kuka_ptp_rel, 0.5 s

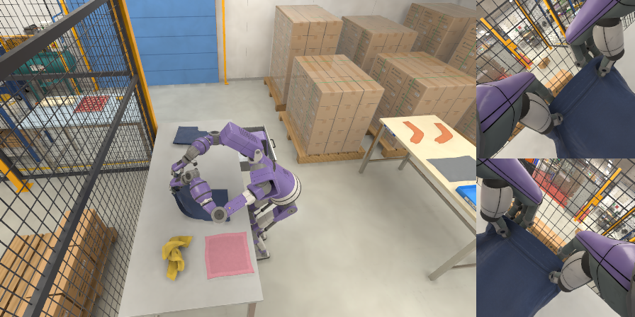R joints 114 31 -72 98 52 -75 49, 625 -41 996, 14 4 -99, 95 27 14, 0, tips 17 47 121, 24 58 125, 4 55 124, -13 52 122. L joints 101 31 -54 101 45 -84 41, 620 76 994, 14 -3 -99, -96 24 -15, 0, tips 17 -46 121, 22 -60 126, 3 -56 124, -13 -53 122. Torso joints 364. Base. Camera 313 1176 2262, -7 -73 -68, -100 8 1

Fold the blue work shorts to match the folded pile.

R: PTP_REL {A1 5.64, A2 3.79, A3 3.53, A4 11.88, A5 0.43, A6 -5.90, A7 6.00}
R: SET_thumb({thumb_x 0.0, thumb_y 1.0, thumb_z -0.4})
R: SET_middle({middle_x -0.2, middle_y -1.2, middle_z -0.7})
L: PTP_REL {A1 4.24, A2 2.45, A3 4.52, A4 11.25, A5 1.11, A6 -6.69, A7 4.61}
